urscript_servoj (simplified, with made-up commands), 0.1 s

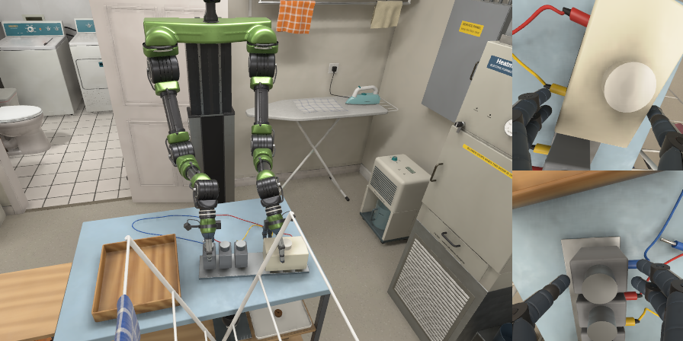R joints -11 27 76 -13 -64 -161, 693 -124 952, 2 0 -100, -99 11 -2, 80, tips 0 -43 144, 12 56 147, -12 50 147. L joints -12 31 68 -16 -56 -157, 732 119 951, 9 1 -100, 99 13 9, 120, tips 0 71 146, 12 -66 146, -12 -66 147. Torso joints 711. Base. Camera 1575 -203 1889, -80 23 -55, 25 97 4
right: servoj([-0.1933, 0.4699, 1.3261, -0.2204, -1.1092, -2.8087])
right: rq_move(94)
right: set_thumb([0.000, -0.043, 0.144])
right: set_index([0.012, 0.056, 0.147])
right: set_middle([-0.012, 0.050, 0.147])
left: servoj([-0.2019, 0.5441, 1.1842, -0.2829, -0.9832, -2.7453])
left: rq_move(13)
left: set_thumb([0.000, 0.071, 0.146])
left: set_index([0.012, -0.066, 0.146])
left: set_middle([-0.012, -0.066, 0.147])
set_torso([0.711])
set_base([0.000, 0.000, 0.0000])

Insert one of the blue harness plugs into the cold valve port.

right: servoj([-0.1955, 0.4998, 1.3666, -0.2298, -1.2121, -2.7922])
right: rq_move(101)
right: set_thumb([0.000, -0.038, 0.146])
right: set_index([0.012, 0.053, 0.147])
right: set_middle([-0.012, 0.047, 0.147])
left: servoj([-0.2355, 0.5578, 1.1759, -0.2846, -0.9999, -2.7417])
left: rq_move(20)
left: set_thumb([0.000, 0.067, 0.146])
left: set_index([0.012, -0.065, 0.147])
set_base([0.000, 0.000, 0.0007])
